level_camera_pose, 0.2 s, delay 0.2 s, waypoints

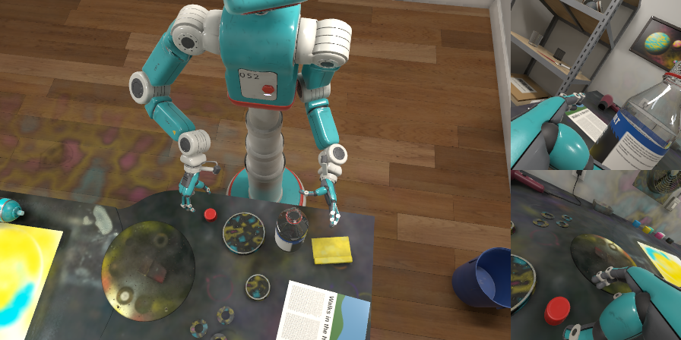R -175 939 329, 31 90 -29, -66 -1 -75, 51, tips 10 0 82, 15 61 83, 4 62 83, -7 26 44, -14 26 39. L 115 901 289, -78 0 -62, -62 5 78, 63, tips 10 24 69, 14 -89 70, 3 -88 71, -8 -88 68, -20 -83 55. Camera 1022, -3 91 40, 100 3 0
R456735332531590471434499425051t500500500i500500500m500500500r500500500l500500500 L529725322422500438438505578063t500500500i500500500m500500500r500500500l500500500

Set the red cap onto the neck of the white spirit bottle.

R459744329531590471434499425052l500500501 L521729316i500500499l500499500
